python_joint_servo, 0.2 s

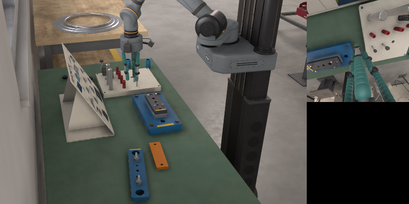R joints -51 87 42 109 -8 34 -81, 446 -91 116, -1 1 -100, 57 -82 -2, 34. Torso joints 854. Base. Camera 685 1518 879, -18 -86 -48, -98 20 1
arm.servo_j([-0.881, 1.524, 0.740, 1.906, -0.142, 0.594, -1.411])
arm.gripper.move(0.034)
torso.move(0.854)
base.move(0.000, 0.000, 0.000)

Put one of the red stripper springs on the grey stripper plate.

arm.servo_j([-0.755, 1.454, 0.796, 1.787, -0.161, 0.652, -1.474])
arm.gripper.move(0.026)
